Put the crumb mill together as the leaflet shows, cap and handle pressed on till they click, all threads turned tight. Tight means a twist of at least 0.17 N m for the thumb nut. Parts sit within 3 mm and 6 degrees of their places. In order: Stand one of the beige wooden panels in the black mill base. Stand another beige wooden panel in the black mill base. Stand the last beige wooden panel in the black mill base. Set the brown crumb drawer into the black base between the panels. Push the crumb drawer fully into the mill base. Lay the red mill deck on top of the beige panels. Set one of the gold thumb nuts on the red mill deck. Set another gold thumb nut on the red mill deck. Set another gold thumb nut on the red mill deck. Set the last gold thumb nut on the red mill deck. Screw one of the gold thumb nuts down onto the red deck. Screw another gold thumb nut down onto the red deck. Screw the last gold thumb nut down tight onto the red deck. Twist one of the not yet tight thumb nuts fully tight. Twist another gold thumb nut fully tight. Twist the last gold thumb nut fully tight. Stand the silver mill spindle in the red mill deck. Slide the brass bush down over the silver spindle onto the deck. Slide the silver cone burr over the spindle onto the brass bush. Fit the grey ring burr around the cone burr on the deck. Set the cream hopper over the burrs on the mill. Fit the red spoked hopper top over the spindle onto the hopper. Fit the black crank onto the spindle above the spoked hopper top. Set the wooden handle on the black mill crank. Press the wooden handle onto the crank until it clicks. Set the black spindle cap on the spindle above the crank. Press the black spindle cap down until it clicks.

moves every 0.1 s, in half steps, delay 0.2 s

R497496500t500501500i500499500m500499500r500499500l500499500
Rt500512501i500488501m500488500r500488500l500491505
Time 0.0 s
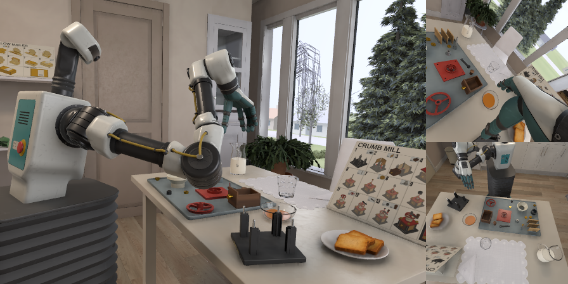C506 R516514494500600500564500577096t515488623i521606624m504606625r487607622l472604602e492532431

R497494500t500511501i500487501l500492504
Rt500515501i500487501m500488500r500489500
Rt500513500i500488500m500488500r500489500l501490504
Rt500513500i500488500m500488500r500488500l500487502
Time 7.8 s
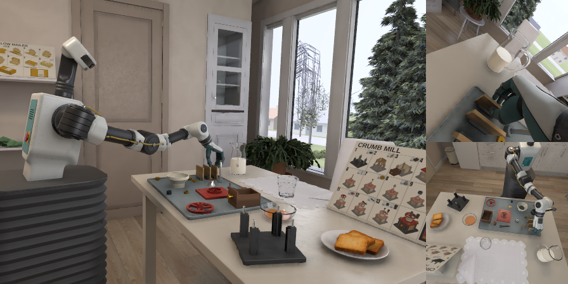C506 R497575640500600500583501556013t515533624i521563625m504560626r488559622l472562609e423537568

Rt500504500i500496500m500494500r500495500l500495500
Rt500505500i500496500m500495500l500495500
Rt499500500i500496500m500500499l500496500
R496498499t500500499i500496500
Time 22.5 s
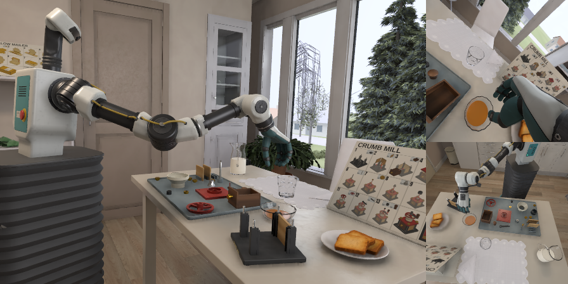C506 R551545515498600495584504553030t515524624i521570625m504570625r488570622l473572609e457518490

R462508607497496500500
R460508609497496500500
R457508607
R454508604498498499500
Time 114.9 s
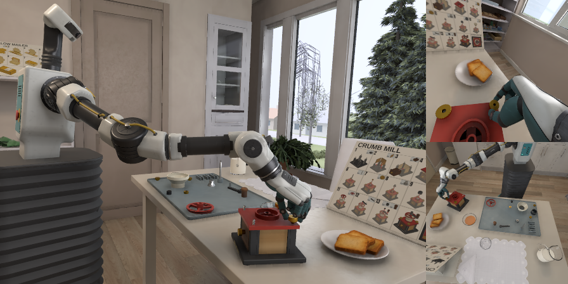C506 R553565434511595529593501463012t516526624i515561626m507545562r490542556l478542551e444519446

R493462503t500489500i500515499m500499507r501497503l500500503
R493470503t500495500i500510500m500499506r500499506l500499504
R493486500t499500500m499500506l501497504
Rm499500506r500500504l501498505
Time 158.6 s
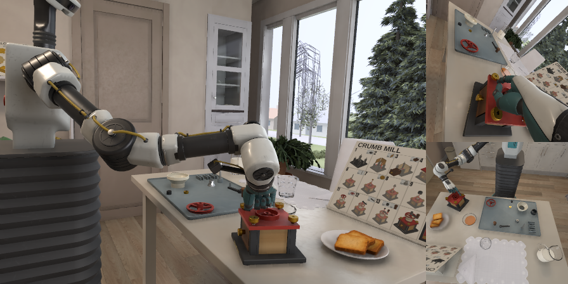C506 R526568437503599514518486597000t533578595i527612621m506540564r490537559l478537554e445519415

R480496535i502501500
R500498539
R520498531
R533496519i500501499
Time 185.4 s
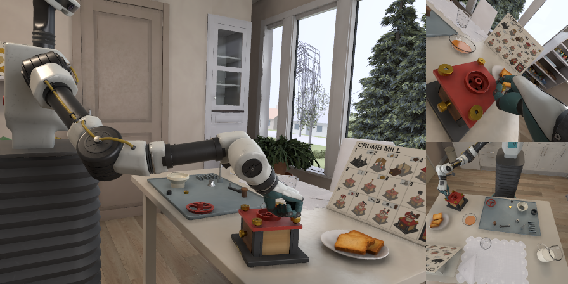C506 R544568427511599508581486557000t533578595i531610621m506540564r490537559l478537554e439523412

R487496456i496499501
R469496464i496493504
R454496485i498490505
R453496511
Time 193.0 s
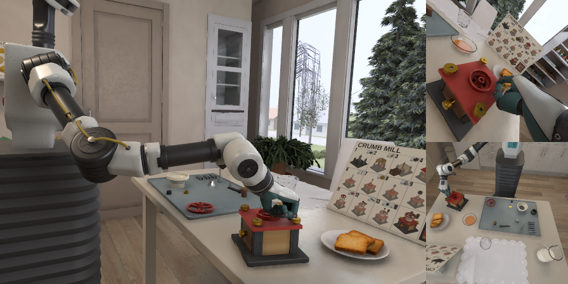C506 R542569428511599508581486557000t533578595i528609622m506540564r490537559l478537554e437524410

R509496460i497500500
R487498459i496497501
R469496461i495496502
R455496481i495492504
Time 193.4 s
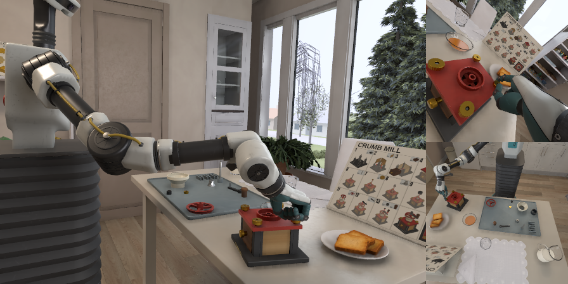C506 R546569424511599509581486558000t533578595i533618618m506540564r490537559l478537554e443521416

R453500504i498488506
R465504529i499488506
R483504542i500488505
R505506542i500488505
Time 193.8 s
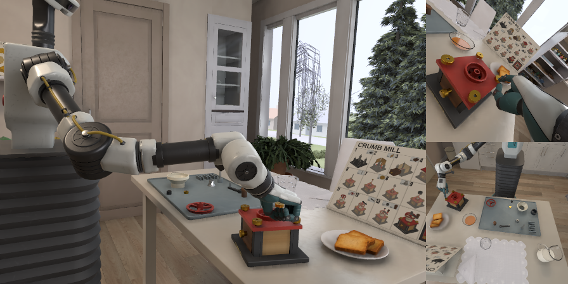C506 R539568421513599508581485556000t533578595i526619617m506540564r490537559l478537554e436521406

R523508530i501487505
R532510510i501489504
R533516494i502493502
R524518476i501495501
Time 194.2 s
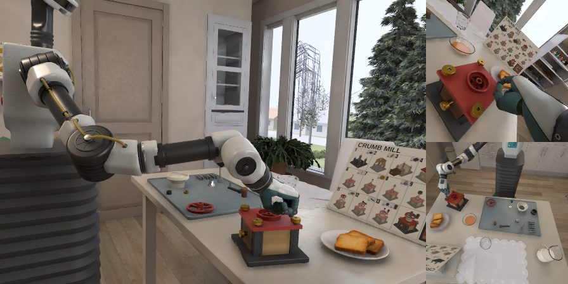C506 R542566427514599509581483556000t533578595i526606623m506540564r490537559l478537554e436523408

R512522462i498498501
R495520458i494501501
R478518462i489501501
R463514484i491498501
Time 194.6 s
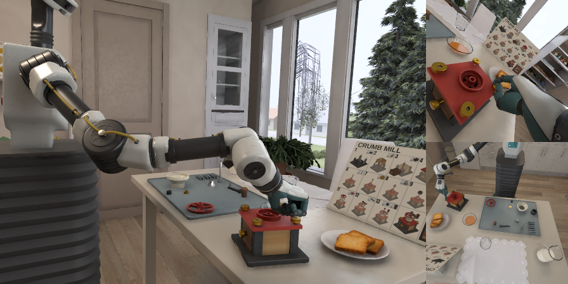C506 R545566424514598511579482558000t533578595i537605622m506540564r490537559l478537554e443520414

R456508503i491494503
R464506524i493491504
R479506537i497489504
R501506540i499488505
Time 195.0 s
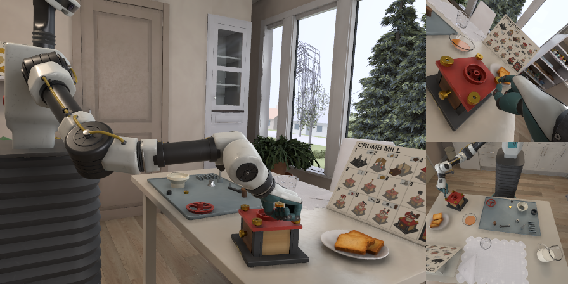C506 R540568421513599509581484557000t533578595i526617618m506540564r490537559l478537554e436520406

R520508531i501488504
R531510512i502488504
R531514497i503491503
R523516494i502494502
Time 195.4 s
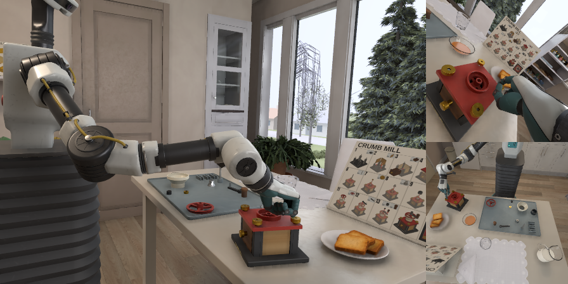C506 R542567427514599509581483556000t533578595i523608622m506540564r490537559l478537554e436523409

R513516502i502495501
Ri501495501
Ri501496501
R494494498i500497501
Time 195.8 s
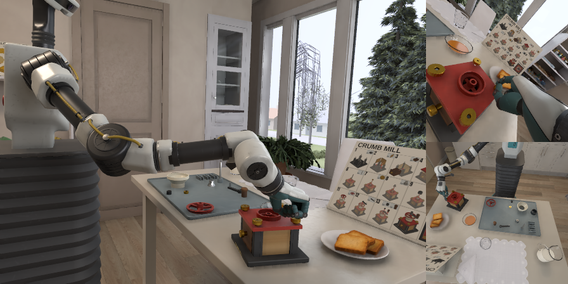C506 R547568427513599509581484557000t533578595i528607622m506540564r490537559l478537554e443522416

Ri499498501
R494492501i499499501
R493480510i499499501
R490468528i499500500
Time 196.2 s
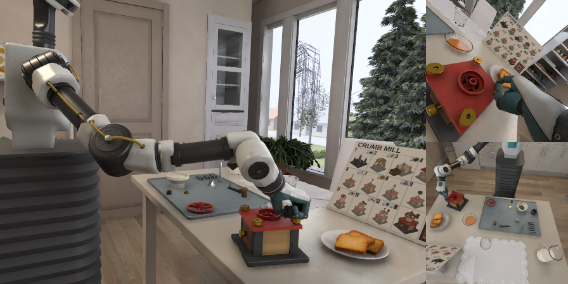C506 R547569427511599508581486557000t533578595i529606622m506540564r490537559l478537554e443522417

R483470559i500502499
R477484589i500504498
R475492602
R477494596
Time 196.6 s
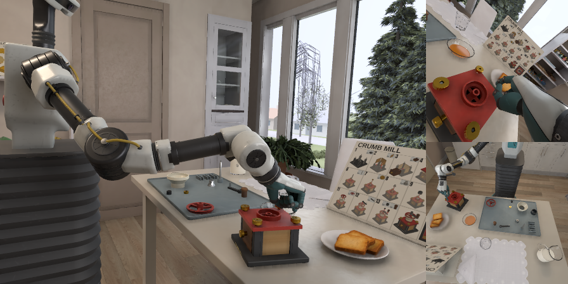C506 R545564435511599508581486557000t533578595i529607622m506540564r490537559l478537554e441524416

R484510565i500501500
R490526532
R495522511
hold
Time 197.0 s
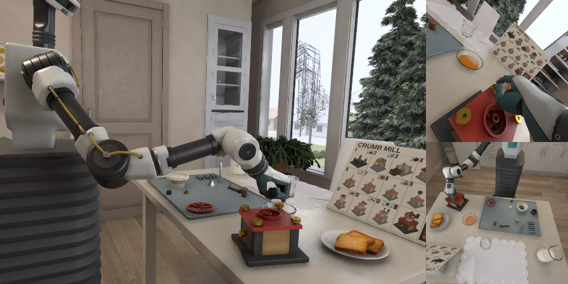C506 R541566452511599507581486557000t533578595i529610621m506540564r490537559l478537554e439532423

hold
hold
R497494481
R491492460
R481494455
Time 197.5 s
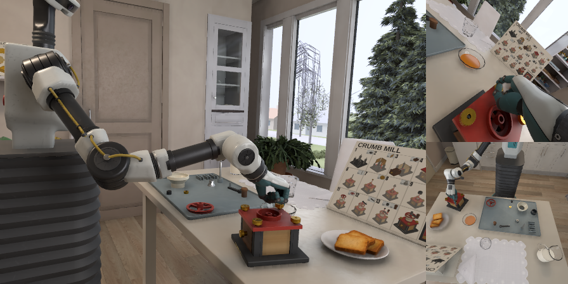C506 R541568453511599508581486557000t533578595i529610621m506540564r490537559l478537554e438533425

R466496464i498495502
R455498488
R454498514i502493503
R469496534i502493503
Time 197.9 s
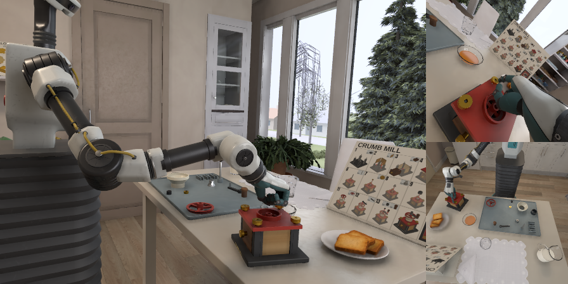C506 R539568445512599507581486556000t533578595i526617618m506540564r490537559l478537554e435531416

R487496542i503496501
R510498539i501499500
R528498527i501502499
R534498507
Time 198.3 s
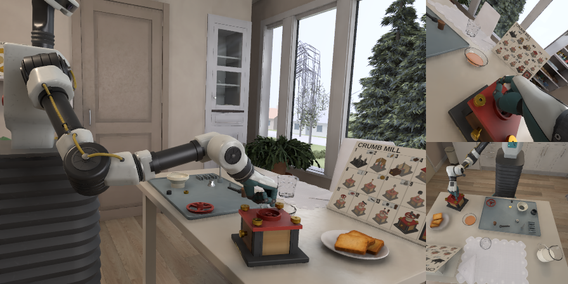C506 R532568450512599508581486557000t533578595i528608622m506540564r490537559l478537554e431533414

R532496489
R521496471
R508496461
R487496459
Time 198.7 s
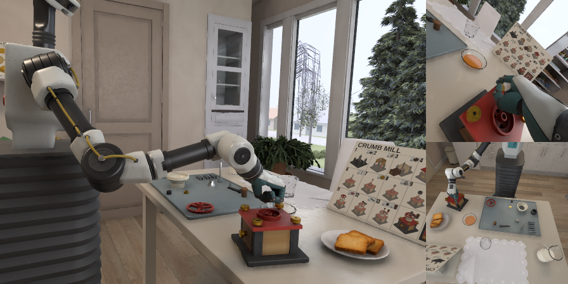C506 R539568452511599508581486557000t533578595i530611621m506540564r490537559l478537554e436533423

R468498465i496492504
R455498488
R452500513i501489505
R466498535i502493503
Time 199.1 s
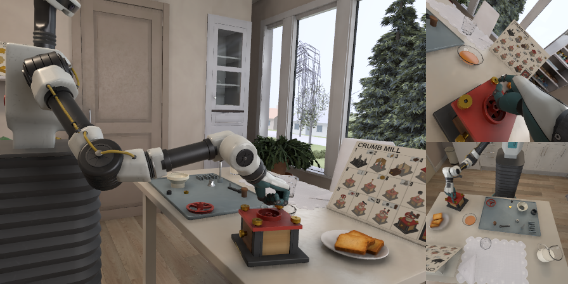C506 R539568445512599508581486557000t533578595i527618618m506540564r490537559l478537554e435531416

R487496542i502498500
R511496537i502502499
R528498527
R534498507
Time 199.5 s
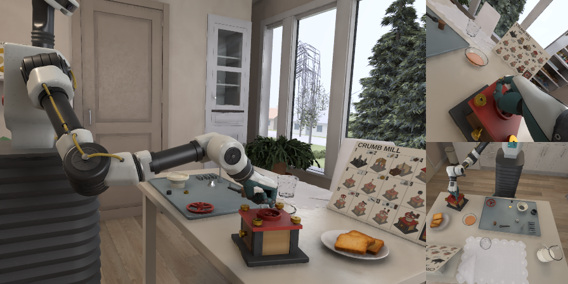C506 R532568450512599508581486557000t533578595i527607623m506540564r490537559l478537554e431533414

R532496489
R519496472
R508496461i497500500
R488496458
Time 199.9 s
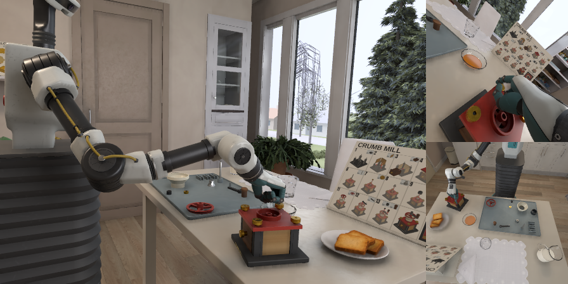C506 R539568452511599508581486557000t533578595i531610621m506540564r490537559l478537554e436533423

R468496465
R455498488i498492503
R453500511i500491504
R464502534i502490504
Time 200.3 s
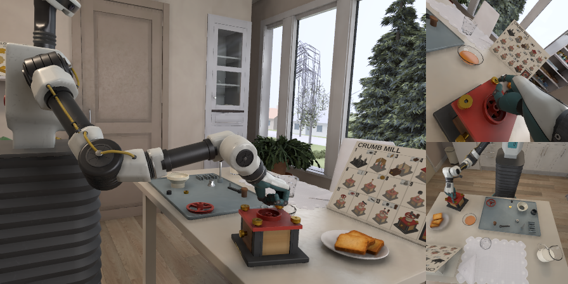C506 R539568445512599508581486557000t533578595i527619617m506540564r490537559l478537554e435531416

R482498546i503493503
R509496540i503498501
R528496527i503501500
R534498507
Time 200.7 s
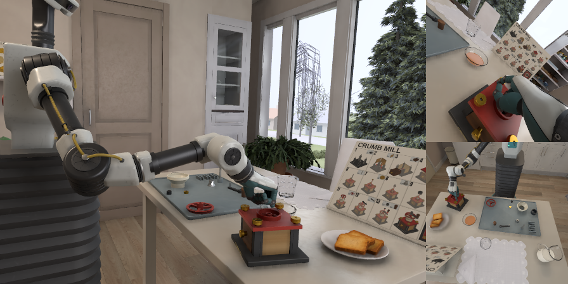C506 R532568450512599508581486556000t533578595i526608622m506540564r490537559l478537554e430533414

R531498487i501502499
R521496471
R509496460i498500500
R490496459i496496502
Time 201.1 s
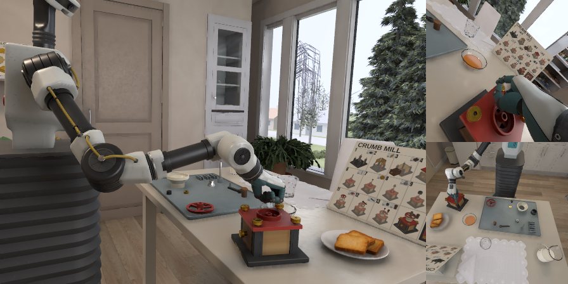C506 R539568453511599508581486557000t533578595i531610621m506540564r490537559l478537554e436533422

R470496467i495493503
R455498488i497489505
R452498513i500488505
R464498534i503492503
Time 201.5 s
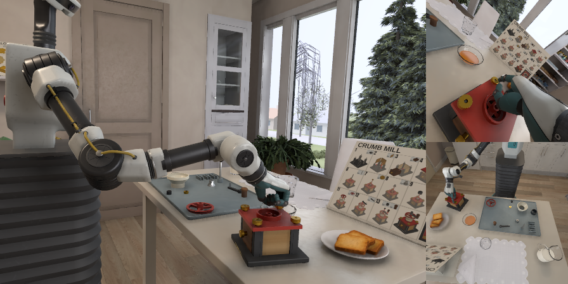C506 R539568445512599508581486557000t533578595i527618618m506540564r490537559l478537554e435531417

R485496543i503498500
R510498539i502502499
R528498527i501504499
R534498507
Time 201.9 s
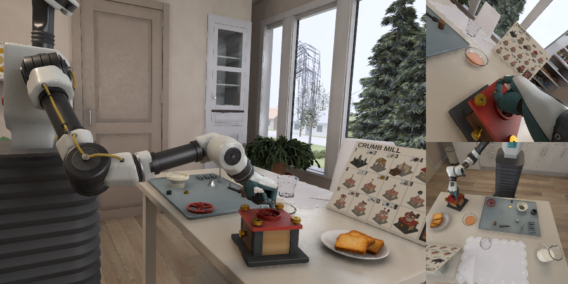C506 R532568450512599508581486557000t533578595i527606623m506540564r490537559l478537554e430533414

R532496489
R519494472
R508496461
R488496458i497496501
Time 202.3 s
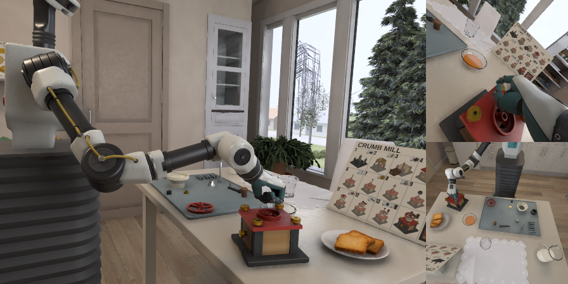C506 R539568453511599508581486557000t533578595i530611621m506540564r490537559l478537554e436533423

R469498464
R456498486i499491503
R452500513i501492503
R466498535i502494503
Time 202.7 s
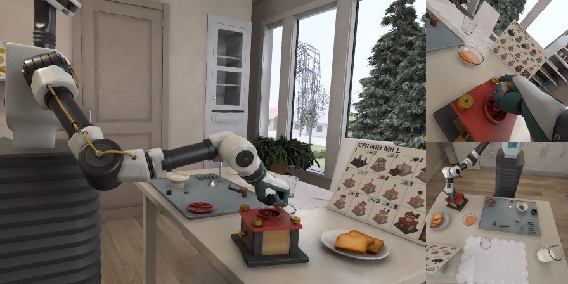C506 R539568445512599508581486557000t533578595i527618618m506540564r490537559l478537554e435531416

R485496546i502496502
R510496539i502499501
R526498526
R534498507i501502499
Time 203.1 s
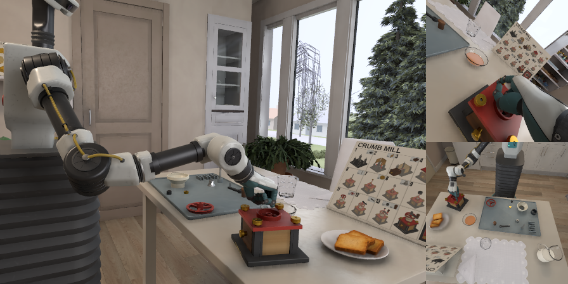C506 R532568450512599508581486557000t533578595i527609622m506540564r490537559l478537554e431534415

R531496490
R518496488
hold
Ri497499501
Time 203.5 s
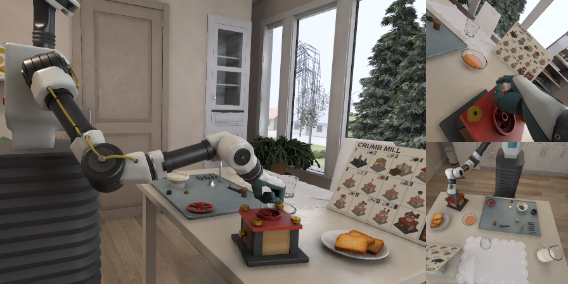C506 R539569453511599508581486557000t533578595i530610621m506540564r490537559l478537554e436534423

Ri497498501
R498496496i496497501
R501496481
R500496466i496497502
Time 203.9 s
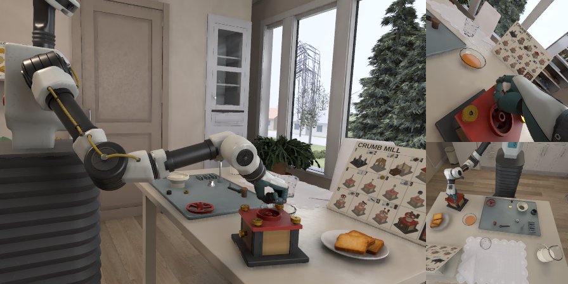C506 R540568452511599508581486557000t533578595i531612620m506540564r490537559l478537554e437533423

R487496459i496496502
R467496467i496491504
R455498488i499490504
R454498514i500491504
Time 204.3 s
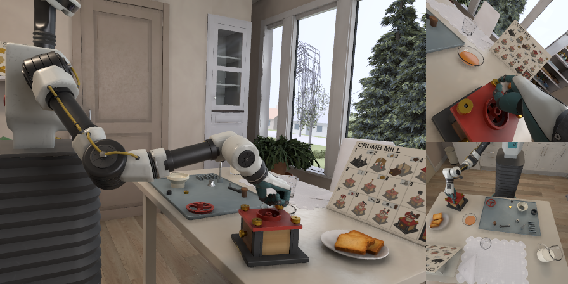C506 R540568447511599508581486557000t533578595i527617618m506540564r490537559l478537554e437531419

R469496534i503496501
R489496541i503501499
R511498537i503503499
R526498526
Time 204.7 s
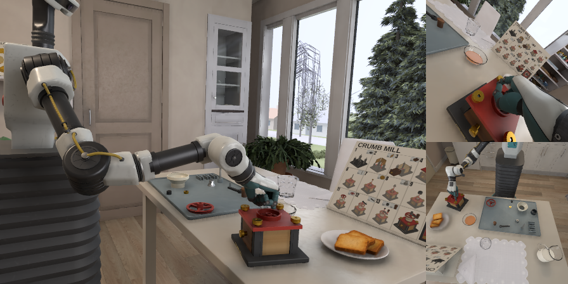C506 R532568448512599508581486557000t533578595i526607623m506540564r490537559l478537554e430532413

R534498507
R532496489
R521494473i500501499
R509496460
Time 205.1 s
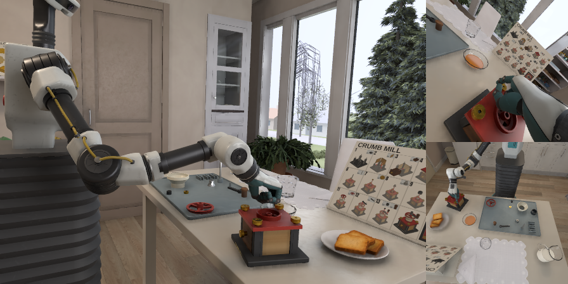C506 R537569453511599508581486557000t533578595i529610622m506540564r490537559l478537554e435534422

R489496456
R471496465i496496502
R456498486i497492504
R453502508i498490505
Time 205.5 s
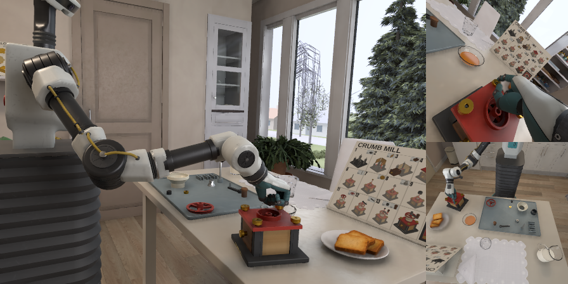C506 R540568448511599508581486557000t533578595i531620617m506540564r490537559l478537554e437531420

R467502530i499490504
R484504540i500489505
R507506539i501489504
R524508529i501490504
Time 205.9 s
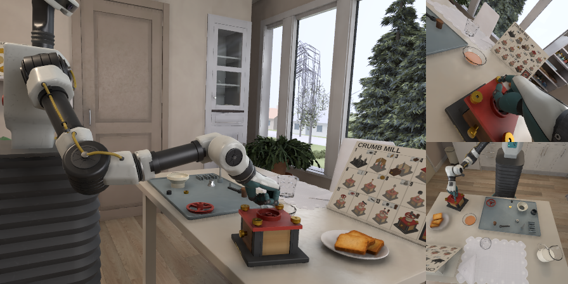C506 R534568446513599508581485556000t533578595i527618618m506540564r490537559l478537554e431532413

R534510511i502490503
R533516494i503496502
R527518475i502499501
R513512460i499501500
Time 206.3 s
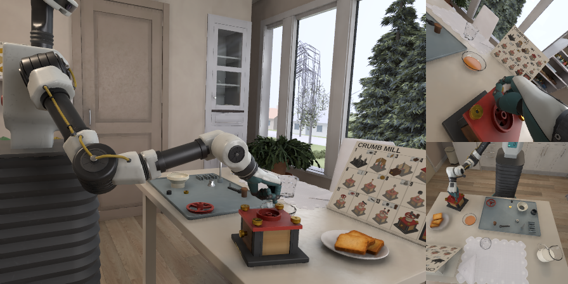C506 R537566453514599509581483557000t533578595i527602623m506540564r490537559l478537554e434534420

R492502455i495498501
R471500458i491496502
R460498474i487493504
R456500493i486489506
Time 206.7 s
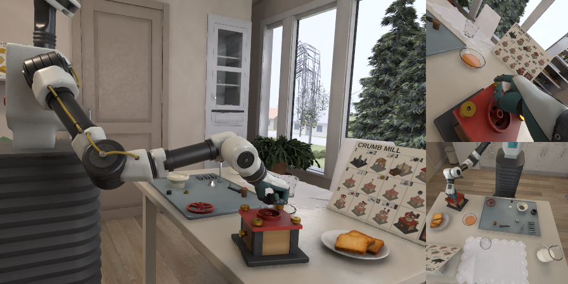C506 R540569450512599509580485559000t533578595i540613619m506540564r490537559l478537554e437532420

R468506524i492487505
R485506539i496486505
R505506542i498486505
R520508531i501487504
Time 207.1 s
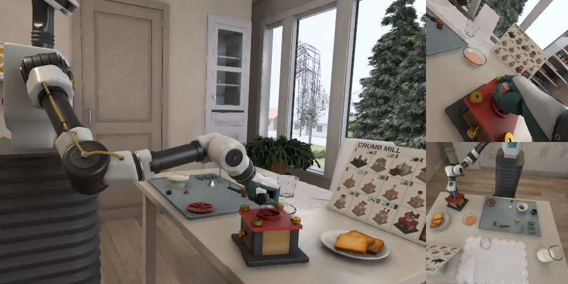C506 R533568447513599509581484557000t533578595i525616619m506540564r490537559l478537554e431532413

R531514512
R533518491i503495502
R526520474i502496501
R512520462i502497501
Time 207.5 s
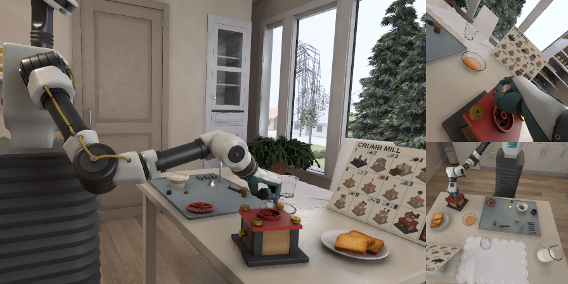C506 R537566453514598510581483556000t533578595i523601623m506540564r490537559l478537554e434534420

R490516461i501498501
R470514467i500498501
R457510485i497495502
R455510505
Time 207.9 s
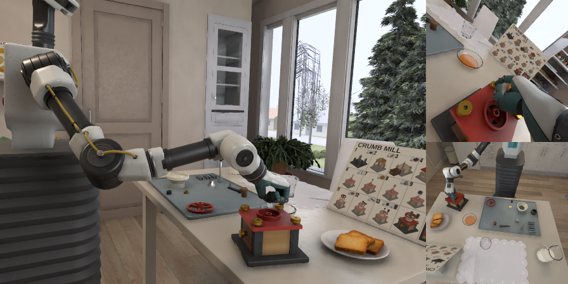C506 R540567448514599510580483557000t533578595i531610621m506540564r490537559l478537554e436531419

R464508526i498490504
R481508538i500489504
R504508539i501489504
R523510530
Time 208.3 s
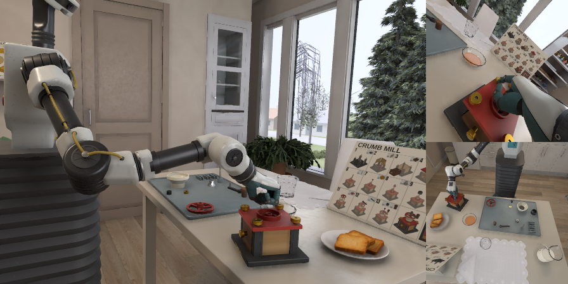C506 R534567447513599509581484556000t533578595i527614620m506540564r490537559l478537554e430532412

R530516516
R533522501
R527526500i505510498
R522528503i503516497
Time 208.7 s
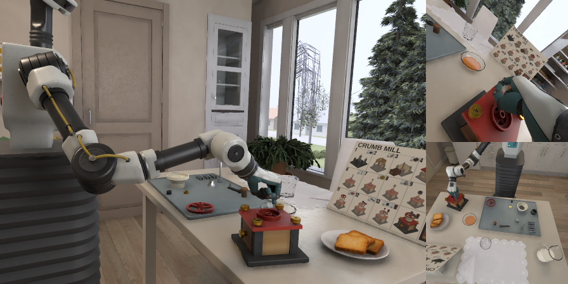C506 R537565452515598510581482556000t533578595i525594625m506540564r490537559l478537554e434534419

Ri503521496
Ri500524495
Ri499525495
Ri497528494
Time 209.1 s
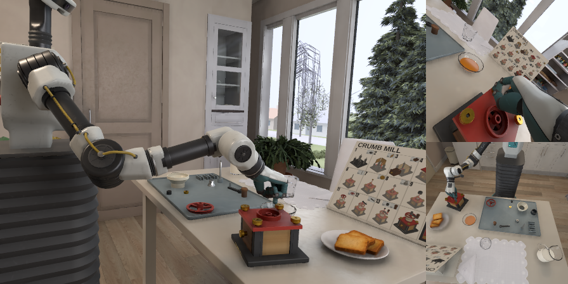C506 R540564452514598511580482558000t533577595i531587626m506540564r490537559l478537554e438532423

R507526505i497530493
R507510505i496533492
R508488506i495535490
R510470507i495536489
